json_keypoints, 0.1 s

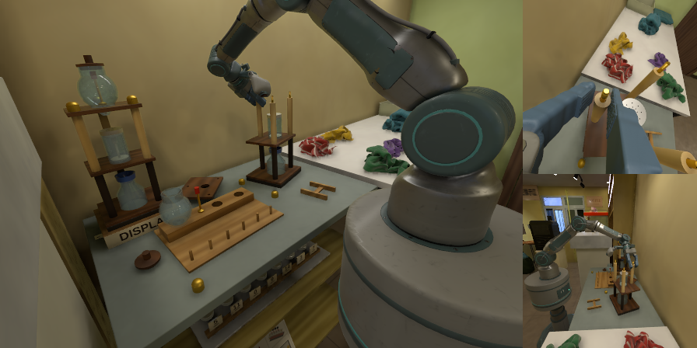R 739 92 320, 37 -67 -64, -88 -48 0, 25. Base. Camera -227 411 453, 87 -27 -41, -32 -95 -6
{"arm": {"points": [694.3, 172.8, 397.0, 758.2, 102.8, 320.1, 718.9, 81.3, 320.0]}, "base": [0.0, 0.0, 0.000]}

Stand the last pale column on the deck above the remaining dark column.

{"arm": {"points": [694.5, 172.8, 397.1, 762.1, 105.1, 319.8, 715.0, 79.4, 319.8]}}
